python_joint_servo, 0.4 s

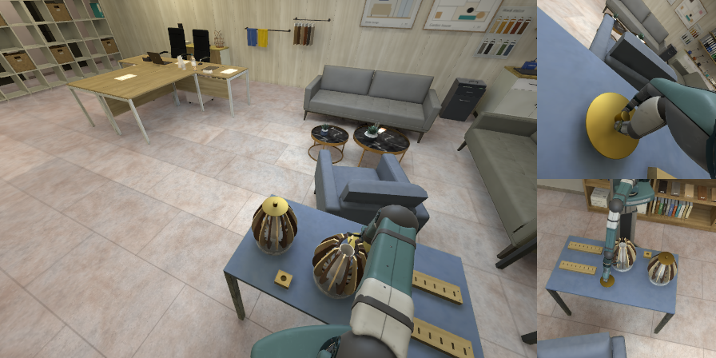R joints 35 81 74 -12 0, 595 -352 849, 0 0 -100, 82 -57 0, 6, tips 15 32 124, 15 62 125, 7 43 68. Torso joints 861. Base. Camera 24 167 1820, 75 -4 -66, -6 -100 0
arm.servo_j([0.606, 1.410, 1.289, -0.203, -0.004])
arm.gripper.move(0.006)
arm.move_thumb(0.015, 0.032, 0.124)
arm.move_index(0.015, 0.062, 0.125)
arm.move_middle(0.007, 0.043, 0.068)
torso.move(0.861)
base.move(0.000, 0.000, 0.000)

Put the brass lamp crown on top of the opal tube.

arm.servo_j([0.604, 1.167, 1.485, -0.156, -0.003])
arm.gripper.move(0.000)
arm.move_thumb(0.016, 0.049, 0.118)
arm.move_index(0.018, 0.046, 0.120)
arm.move_middle(0.007, 0.044, 0.064)
